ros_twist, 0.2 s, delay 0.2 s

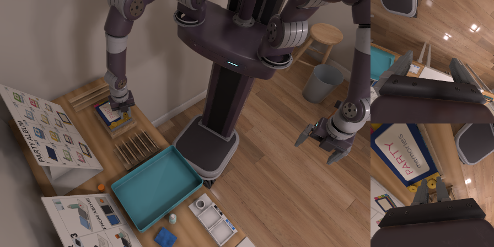R 447 -247 885, 0 0 -100, -84 55 0, 23. L 302 453 1110, 0 0 -100, 0 100 0, 94. Base. Camera 835 280 1765, -48 -27 -83, -56 83 6

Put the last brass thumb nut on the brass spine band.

right_twist: {linear: {x: 0.000, y: 0.000, z: 0.000}, angular: {x: 0.00, y: 0.01, z: 2.05}}
right_gripper: {position: 0.000}
left_twist: {linear: {x: 0.000, y: 0.000, z: 0.000}, angular: {x: 0.00, y: 0.00, z: 0.00}}
left_gripper: {position: 0.094}
cmd_vel: {linear: {x: 0.000, y: 0.000}, angular: {z: 0.00}}
